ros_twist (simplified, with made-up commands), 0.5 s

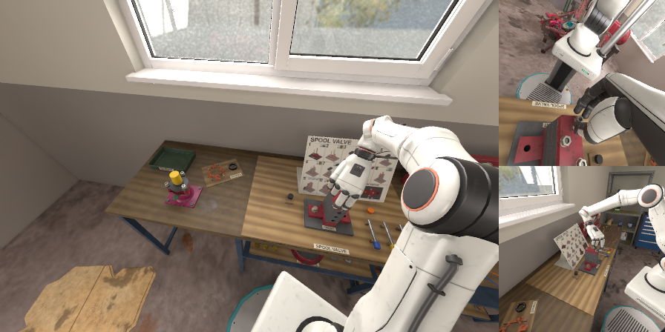R 511 104 223, 1 0 -100, -100 5 -1, 16, tips 21 51 176, 34 87 179, 8 87 177, -14 61 80, -31 60 73. Base. Camera 8 203 807, 56 40 -73, 58 -82 0

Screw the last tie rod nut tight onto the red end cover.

twist: {linear: {x: -0.003, y: 0.008, z: 0.006}, angular: {x: 0.00, y: 0.01, z: 2.00}}
gripper: {position: 0.017}
thumb: {thumb_x: 0.000, thumb_y: -0.004, thumb_z: 0.000}
index: {index_x: 0.000, index_y: -0.001, index_z: -0.002}
middle: {middle_x: 0.002, middle_y: -0.003, middle_z: 0.000}
ring: {ring_x: 0.000, ring_y: -0.005, ring_z: 0.015}
little: {little_x: 0.000, little_y: -0.005, little_z: 0.016}
cmd_vel: {linear: {x: 0.000, y: 0.000}, angular: {z: 0.000}}
